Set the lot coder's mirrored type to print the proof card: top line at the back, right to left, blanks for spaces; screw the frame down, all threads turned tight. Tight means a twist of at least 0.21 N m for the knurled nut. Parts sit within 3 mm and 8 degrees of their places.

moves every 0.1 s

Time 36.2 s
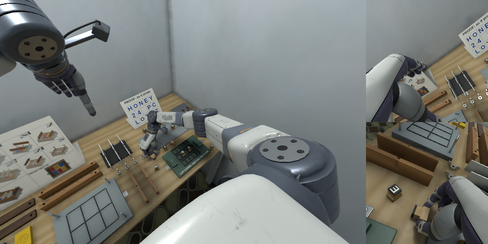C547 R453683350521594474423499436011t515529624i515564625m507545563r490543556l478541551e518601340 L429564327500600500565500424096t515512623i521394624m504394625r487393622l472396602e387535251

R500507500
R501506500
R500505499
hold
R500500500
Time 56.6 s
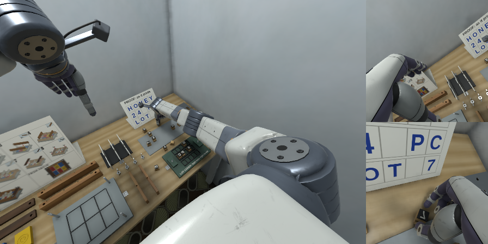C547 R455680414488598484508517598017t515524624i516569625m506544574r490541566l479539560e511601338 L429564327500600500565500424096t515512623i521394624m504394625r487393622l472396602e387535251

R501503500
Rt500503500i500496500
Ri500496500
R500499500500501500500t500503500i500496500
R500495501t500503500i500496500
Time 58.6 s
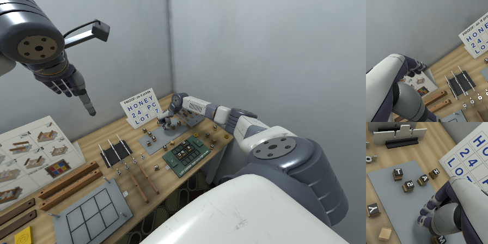C547 R471667388507598481404511526000t515537625i517551626m506544575r490541566l479539560e551602340 L429564327500600500565500424096t515512623i521394624m504394625r487393622l472396602e387535251

R514500474498460502500t500506500e495497503
R514501473497460501500t500506498i501494498m500500499r500500499l500500499e492496504
R514500473497460501500i501494498m500500497r500500497l500500498
R514500473497460501500i501495498l500500497
R515500474497460500500t501505498i501495498m500500497r500500497
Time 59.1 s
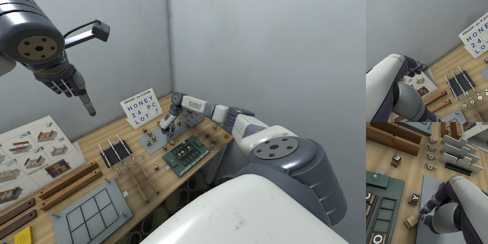C547 R479667373516598486413508452000t515540625i517551625m506544572r490541564l478539558e549601341 L429564327500600500565500424096t515512623i521394624m504394625r487393622l472396602e387535251

R514501473497460499500m500500497r500500498l501501498
R514501473497460499500m500500497r500501498
R514500473497460499500t501504499l500501499
R515500474498460499500i501496499l500500499
R514500473498461498500t500504499r499500499l500500499
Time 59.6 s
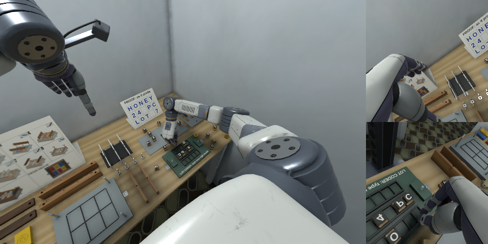C547 R486667361523597495458505409000t515540624i517551625m506544569r490541562l479540556e545601342 L429564327500600500565500424096t515512623i521394624m504394625r487393622l472396602e387535251

R515500473498461498500e497498502
R515500473498461498500e499496502
R515500473498460497500e500491505
R515501473499461497500e499488507
R514500476499465498500e499485509
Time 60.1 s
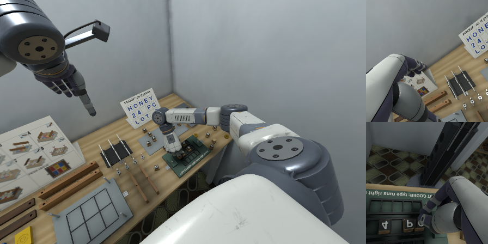C547 R494667347524596511533503405000t515540624i517551626m506544569r490541561l478540555e545598344 L429564327500600500565500424096t515512623i521394624m504394625r487393622l472396602e387535251

R512501479499470498500e497484509
R509506485499479498500t500503498e495492505
R506511490500486499500
R502515495
R500514498500498500500
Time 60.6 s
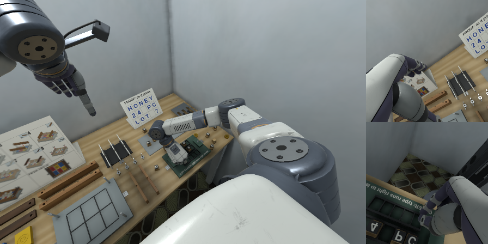C547 R499670340521596518563501422000t515539624i517551625m506544569r490541561l478540555e543595345 L429564327500600500565500424096t515512623i521394624m504394625r487393622l472396602e387535251

R500511500
R500506500
hold
hold
hold
Re501504498
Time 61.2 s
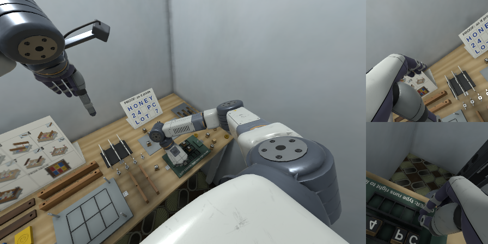C547 R498674340521596518563501422000t515539624i517551625m506544569r490541561l478540555e543596345 L429564327500600500565500424096t515512623i521394624m504394625r487393622l472396602e387535251

Re503511494
R500501500e505516490
Re505518488
Re504519487
Ri500497499e503518487
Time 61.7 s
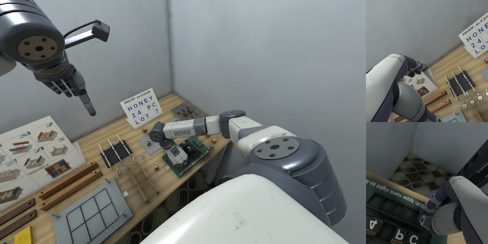C547 R498674340521596518563501422000t515539624i517551625m506544569r490541561l478540555e545604340 L429564327500600500565500424096t515512623i521394624m504394625r487393622l472396602e387535251

hold
hold
R500500501500500500500
Ri501497499
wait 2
R499495500500504500500t500501499i500500499e500496503
R499492502500509500500t500493500i499509501m500500502r500500502l500500502e501490507
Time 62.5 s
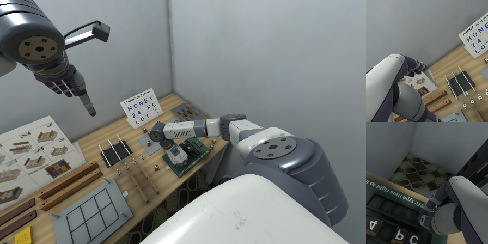C547 R498674340521596518562501421000t515539624i518551625m506544569r490541561l478540555e545606338 L429564327500600500565500424096t515512623i521394624m504394625r487393622l472396602e387535251

R498493504500518500500t500483501i498520501m500500505l501498503e502489508
R498498505500527500500t500481501i498522501m500500505e505494504
R497500506500535500500r500500502l501499503
R497500506500540500500r500500502
R497500507500542500500t500498500r500500502
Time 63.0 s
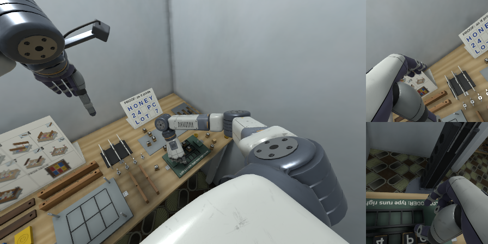C547 R497672342528596506517501401024t515520624i515574626m506544574r490541564l479538559e549603340 L429564327500600500565500424096t515512623i521394624m504394625r487393622l472396602e387535251

R497500507500542500500r500500502
R497500507500542501500
R497500507500541501500t500501500r500499501
R498500507500542500500
R498500507500542500500i499499499e532494492
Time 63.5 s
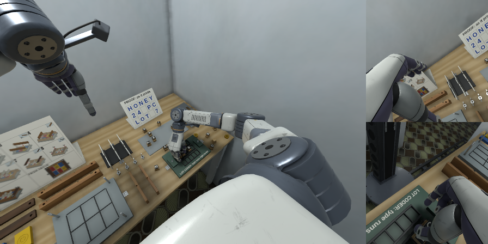C547 R496672345524596486446501416024t515520624i515574626m506544574r490540566l479539560e561603336 L429564327500600500565500424096t515512623i521394624m504394625r487393622l472396602e387535251

R498500506500541501500e534491491
R498500506500541501500i500499499
R499500505500542501500
R499500505501542500500
R499500505501541500500
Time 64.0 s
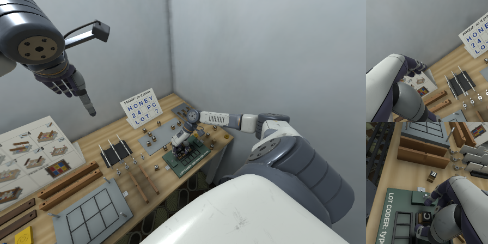C547 R494672347510596474406501466023t515520624i515573625m506544574r490540566l479539560e578598331 L429564327500600500565500424096t515512623i521394624m504394625r487393622l472396602e387535251

R499500505500541500500
R499500505500540501500
R498501504500538500500
R498500503500536500500e516496488
R497500502500535501500e514515476
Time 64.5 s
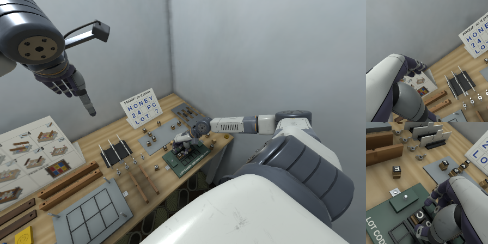C547 R493672350491596474408502539023t515520624i515573625m506544574r490540566l479539560e589592326 L429564327500600500565500424096t515512623i521394624m504394625r487393622l472396602e387535251

R497500502500536501500e511535461
R498500503500539500500
R499500505501542500500
R499501505501543500500
R499501505500544499500
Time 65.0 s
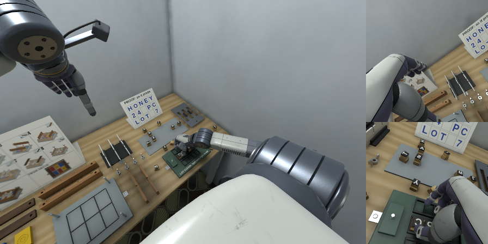C547 R491672352477596484447501585023t515520624i515573625m506544574r490540566l479539560e589613303 L429564327500600500565500424096t515512623i521394624m504394625r487393622l472396602e387535251

R498501504500543499500
R496501504500543499500
R495501503500543499500
R495501503500542499500
R495501502500542499500e436525476
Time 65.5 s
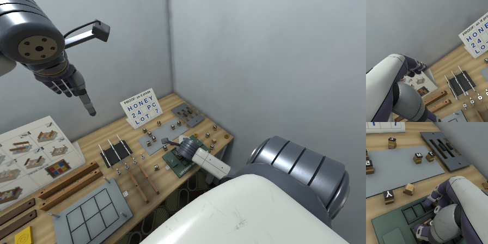C547 R490672355472596505518501598023t515520624i515573625m506544574r490540566l479539560e565635279 L429564327500600500565500424096t515512623i521394624m504394625r487393622l472396602e387535251

R494501502499541499500e446515495
R493501502499538500500e460507515
R495501503499531499500e472502523
R497503502500521499500e479501515
R498504501500512500500
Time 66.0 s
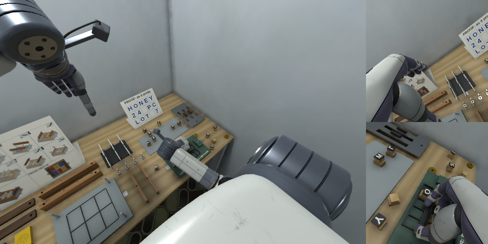C547 R488672357481596520574500567023t515520624i515573625m506544574r490540566l479539560e546639282 L429564327500600500565500424096t515512623i521394624m504394625r487393622l472396602e387535250

R499504500500505500500e495500505
R499503500e501499507
Re502499505
R500501500499500500500
hold
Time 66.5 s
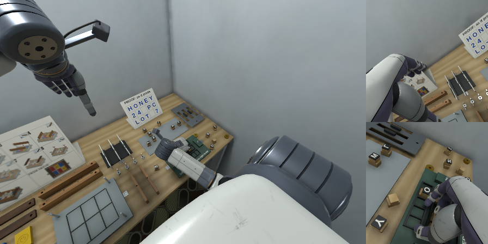C547 R488674357482596521577501563023t515520624i515573625m506544574r490540566l479539560e545639284 L429564327500600500565500424096t515512623i521394624m504394625r487393622l472396602e387535251

hold
R497496506500498500500t500501500i499499500
R493493513499495500500t500505500i500497500r500500499
R486495527497490500500t500501500i500501500r500501500
R479498539495485500500t501506499i501495499r500500499l500501499
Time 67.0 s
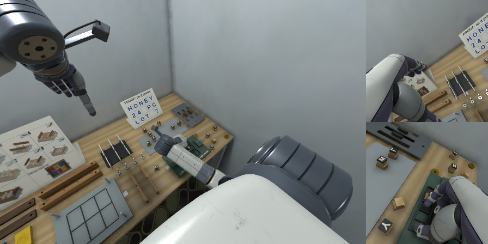C547 R486672360481596519574501567020t515523624i515572625m506544574r490540566l479539560e543638289 L429564327500600500565500424096t515512623i521394624m504394625r487393622l472396602e387535251

R473500550494480499500t500498500i500501500r500500501l500501500e485488544
R469500556494478499500e482483550
R467500558494477499500i499502501l500500501e477479551
R466499559494477499500e472474550
R467499559494477498500
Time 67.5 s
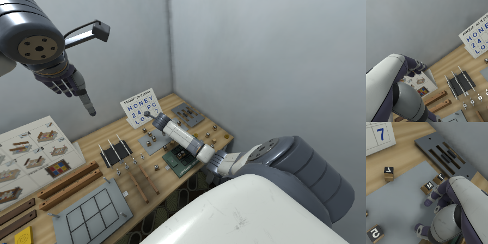C547 R470672388480598499543509590022t515521624i515573626m506544574r490540567l479539560e533629312 L429564327500600500565500424096t515512623i521394624m504394625r487393622l472396602e387535251

R467500558494477498500r500500499
R470503551495480498500
R474507543496483498500
R481509531498487498500
R487510521499491498500
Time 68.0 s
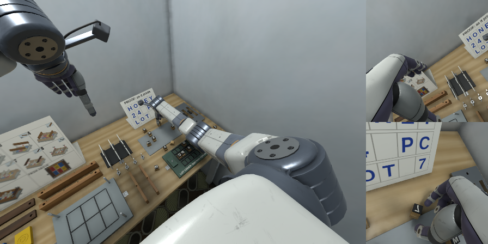C547 R457674411486598485515517597022t515521624i515573626m506544574r490540566l479539560e513610331 L429564327500600500565500424096t515512623i521394624m504394625r487393622l472396602e387535250

R493509510500495499500
R497506504
hold
R500502500500500500500
hold
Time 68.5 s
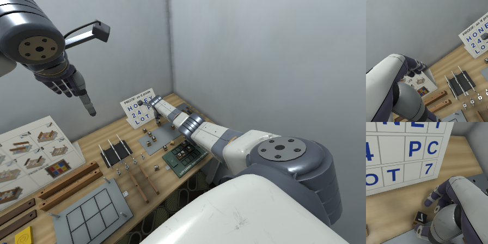C547 R455677415488598484509517598022t515521624i515573626m506544574r490540566l479539560e507605334 L429564327500600500565500424096t515512623i521394624m504394625r487393622l472396602e387535251

hold
hold
R501505498t500505500i500494500
R502510497500501500500
R502511497t500505500i500494500
R501507499t500505500i500494500
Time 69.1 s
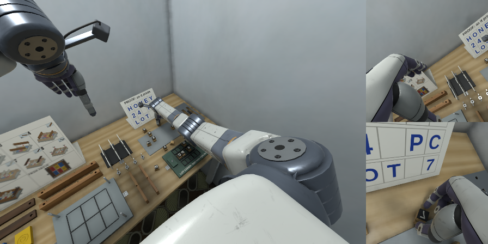C547 R455680414488598484510517598015t515526624i515567626m506544574r490540566l479539560e506605333 L429564327500600500565500424096t515512623i521394624m504394625r487393622l472396602e387535251

Rt500504500i500494500
Rt500504500i500493500
Rt500504500i501493500
Rt500504500i501493500
Rt500502500i500496499
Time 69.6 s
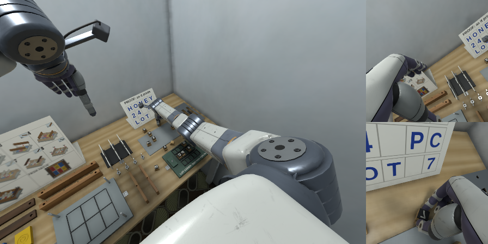C547 R455681414488598484510517598007t515530625i516560627m506544574r490540566l479539560e506605333 L429564327500600500565500424096t515512623i521394624m504394625r487393622l472396602e387535251

Rt501508498i502491497m500500499r500500499l500500499
R501497500t501513496i502487495m500500497r500500497l501500497
R501492500t502516495i503485494
R500486500t501517495i502484494m500500497r500500497
R499482500m500500497r500500497l501500497
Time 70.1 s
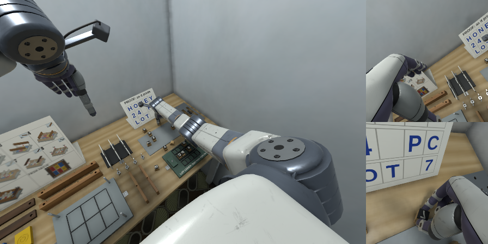C547 R456678414488598484510517598005t515531625i516558626m506544571r490540563l479539557e508606333 L429564327500600500565500424096t515512623i521394624m504394625r487393622l472396602e387535251

R500483500t501516495m500500497
R500487500t502516495m500500497r500500497
R500493500m500500497r500501497l500500498
R500497500
Rm500500497r500501497l500500498
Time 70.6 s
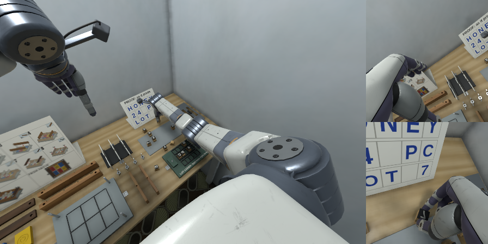C547 R456673414488598484510517598005t515531624i516558626m506544567r490540559l479539554e511607333 L429564327500600500565500424096t515512623i521394624m504394625r487393622l472396602e387535251

hold
hold
R501495498501496501500m500501498r499501499l500501499
R503490495501491501500
R507488489501483501500
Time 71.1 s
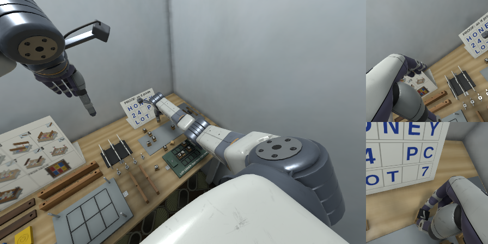C547 R456671413488598484504516599006t515531624i516558626m506545564r490541557l478540552e514610332 L429564327500600500565500424096t515512623i521394624m504394625r487393622l472396602e387535251

R510488484501474502500m500500499r500502499l500501499
R513492479501467502500
R514497476501463502500e543510497
R514500474501461502500
R514501474500460502500
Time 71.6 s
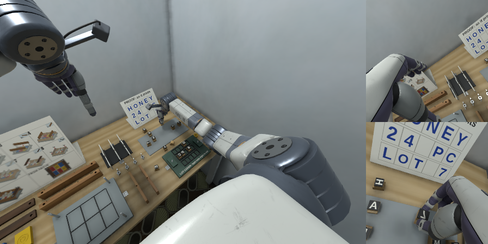C547 R462667402495598482451514586006t515531624i516558626m506545563r490543556l478541551e533616330 L429564327500600500565500424096t515512623i521394624m504394625r487393622l472396602e387535251

R514500474499460503500
R515500474499459503500
R515500474499459503500
R515500474499460502500
R514501474498460502500
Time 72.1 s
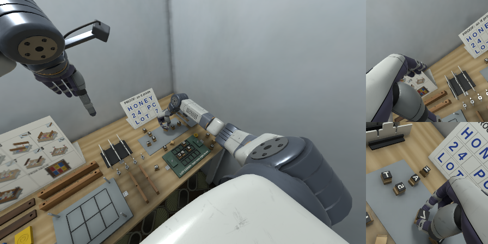C547 R470667389505598481407511534006t515531624i516558626m506545563r490543556l478541551e544615331 L429564327500600500565500424096t515512623i521394624m504394625r487393622l472396602e387535251

R515501474498460502500
R514500474497460502500
R514500474497460501500
R514500474497460501500
R515501474497460500500
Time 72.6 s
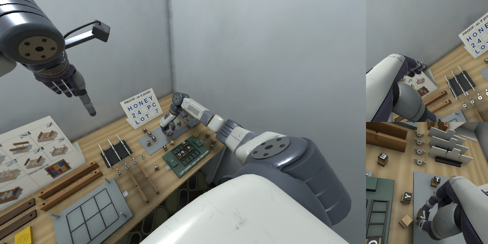C547 R477667377513598485404509472006t515531624i516558626m506545563r490543556l478541551e544612334 L429564327500600500565500424096t515512623i521394624m504394625r487393622l472396602e387535251

R515500474497460500500
R515500473497460500500
R515500473497460499500
R515500473497460499500
R514500474498460498500e500492507
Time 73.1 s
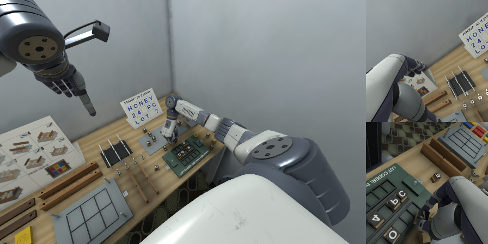C547 R485667364521597493445506417006t515531624i516558626m506545563r490543556l478541551e542610335 L429564327500600500565500424096t515512623i521394624m504394625r487393622l472396602e387535251

R514500473498460498500e505485512
R515500473498461498500e506481514
R516500473498461498500e505480514
R516500473498461497500e503479514
R515500473498461497500e500478514
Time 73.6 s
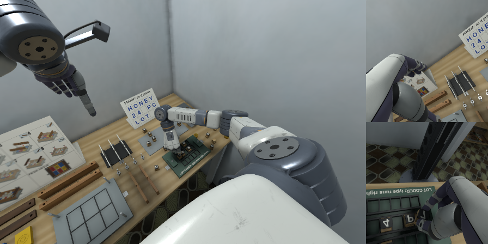C547 R492667351524597507512504401006t515531624i516558626m506545563r490543556l478541551e545602341 L429564327500600500565500424096t515512623i521394624m504394625r487393622l472396602e387535251

R514500475499464497500e499479513
R512501480499469498500e497482511
R509506486499478498500e495488507
R506511491499487499500e495496503
R503515495500494499500
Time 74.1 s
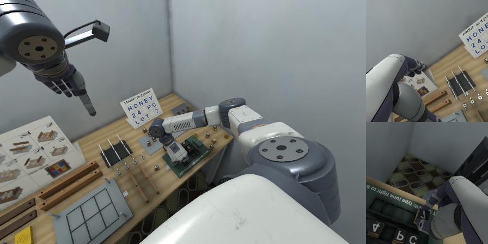C547 R498669341521596518562501421006t515531624i516558626m506545563r490543556l478541551e544594346 L429564327500600500565500424096t515512623i521394624m504394625r487393622l472396602e387535251

R501515498500498500500
R500511500
R499506500
Rt503516495l500501500
hold
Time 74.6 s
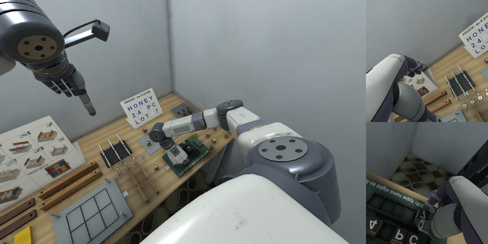C547 R498674340521596518563501422006t515531624i516558626m506545563r490543556l478541551e542596345 L429564327500600500565500424096t515512623i521394624m504394625r487393622l472396602e387535251

hold
R500501500500501500500
R500503499500502500500
R500505498
R500506499501501499500
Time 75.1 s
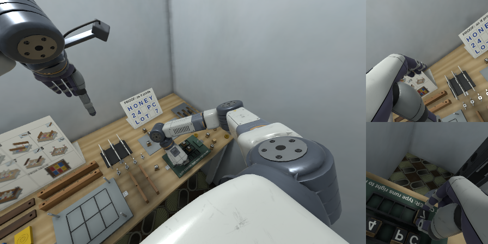C547 R498675340521596518562501421006t516531624i516558626m506545563r490543556l478542551e542597344 L429564327500600500565500424096t515512623i521394624m504394625r487393622l472396602e387535251

R500506499
R500506500500500500500
R500507500
R500506500
hold
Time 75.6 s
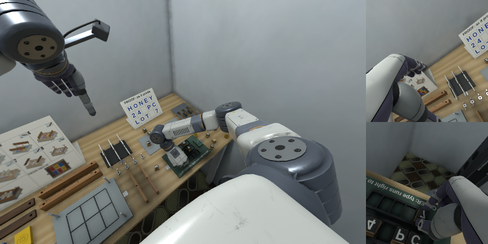C547 R499678340522596518561501421006t517531624i516558626m506545563r490543556l478542551e541598344 L429564327500600500565500424096t515512623i521394624m504394625r487393622l472396602e387535251

hold
R499501500t500511497i502489497
R499500500t500503499i500497499
R500496500t500499500i500501500
R499491501t500497500i499503500
R495487504499501501500t500495500i499506500m500500501
R490486509498501502500t500488500i500514499m500501504r500499502l500500503
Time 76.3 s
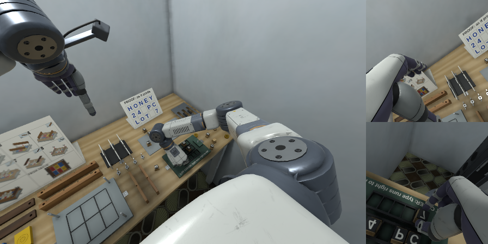C547 R498675340521596518561501421011t516528625i515562626m507545563r490543556l478542551e542597345 L429564327500600500565500424096t515512623i521394624m504394625r487393622l472396602e387535251

R480490519496502504500t499492500i500512499m500499507r500498506l500499504
R470495528495503507500t499496500i500507500m500499504r500498504l501497506
R462498535493504509500t499501500i500501500m500498507r500498506l501499503
R457500539493505510500r500499505
R459504537493505510500m500500505l500500502
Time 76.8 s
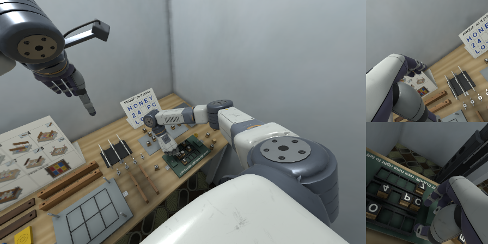C547 R482672354510599507556500417022t515521625i515572625m507543572r490540563l478540556e530596345 L429564327500600500565500424096t515512623i521394624m504394625r487393622l472396602e387535251

R464508532494504509500
R474511523496503507500r500500501
R483512515r500500501l501500501
R493510508500500502500
R498506503
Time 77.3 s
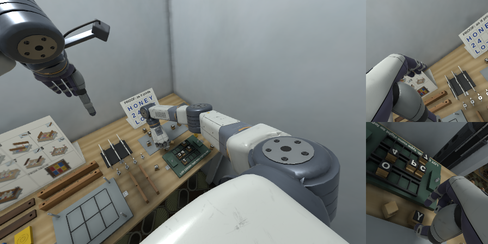C547 R470677364501600500552499415022t515521625i515572625m507544574r490540566l479540558e512596341 L429564327500600500565500424096t515512623i521394624m504394625r487393622l472396602e387535251

Rl500499501
hold
hold
hold
R500506499t500506500i500495500
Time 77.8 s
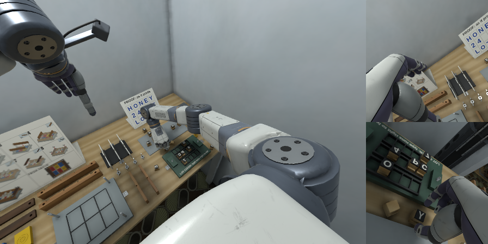C547 R470677365500600500553500415022t515521625i515572625m507544574r490540566l478539559e512597341 L429564327500600500565500424096t515512623i521394624m504394625r487393622l472396602e387535251

R500510499
R500511499t500506500i500495500
R500507500t500505500i500495500
Rt500505500i500495500
Rt500505500i500495500
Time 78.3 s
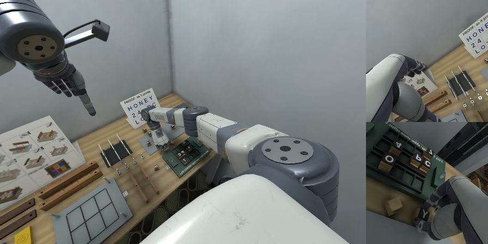C547 R470681364500600500553500415009t515530625i515564626m507544574r490540566l478539559e509598339 L429564327500600500565500424096t515512623i521394624m504394625r487393622l472396602e387535251

Rt500505500i500495500
Rt499505500i500495500
Rt500503499i500497499
Rt501508497i502492497m500500498r500500498l501500499
R500495500t501514495i502487495m500500497r500500497l501500497
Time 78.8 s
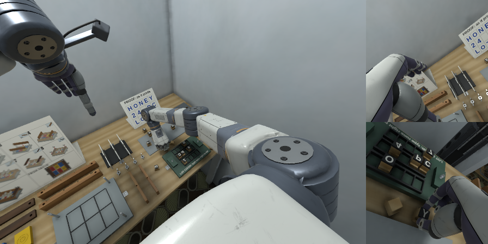C547 R470681364500600500553500415005t515533624i516561625m507544573r490540565l479539559e509598339 L429564327500600500565500424096t515512623i521394624m504394625r487393622l472396602e387535251

R500487500t501515495i502486495
R501474500500503501500m500500497r500500497e520488514
R503466500500508500500m500500497r500500497l501501497
R504469500500517500500m500500497
R505480499499525500500m500500497r500500497
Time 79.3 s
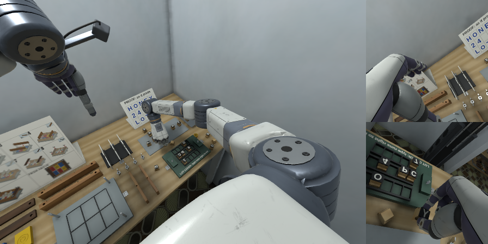C547 R471669364500600501538501408004t515533624i515561625m507544569r490540561l479540554e519594345 L429564327500600500565500424096t515512623i521394624m504394625r487393622l472396602e387535251

R506491498499532500500t502514496m500500497r500500497l500500498
R506497497500537500500
R506500497500539500500m500500497r500501497l500500498
R507500497500540501500e545504499
R507500497500540501500e546501498
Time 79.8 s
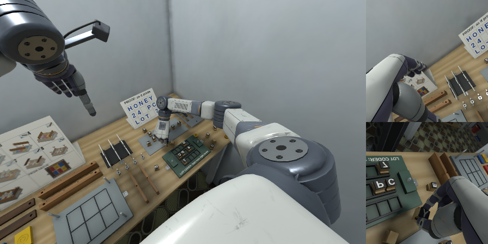C547 R474667363500600501475501403004t515533624i515561625m507544565r490541557l479540552e538596345 L429564327500600500565500424096t515512623i521394624m504394625r487393622l472396602e387535251

R507500497500539501500m500501498r499501499l500501499
R506500497499539501500
R507500497499539501500
R507500497500539500500r500502499l500501500
R507500497500540500500
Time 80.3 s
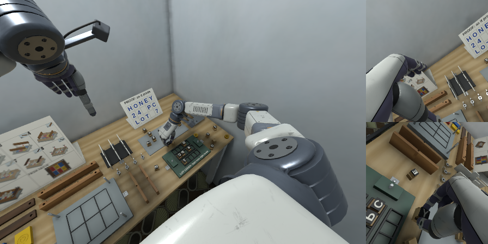C547 R477667361501600500419501441005t515534624i515561625m507545563r490542556l478541551e560595341 L429564327500600500565500424096t515512623i521394624m504394625r487393622l472396602e387535251

R506500497500540501500e537487492
R507500497500539501500
R507500497500539500500
R506500496500538500500e523492491
R505500496500536501500e520503487
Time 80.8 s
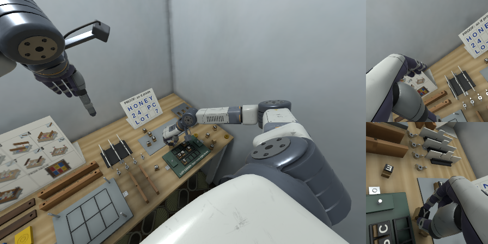C547 R480667360501600501400501498005t515534624i515561625m507545563r490543556l478542551e576589337 L429564327500600500565500424096t515512623i521394624m504394625r487393622l472396602e387535251

R505500496499536501500e517516481
R505500497500537500500e514526475
R506500497500539500500e509528474
R506500498500537500500
R505501499500533500500
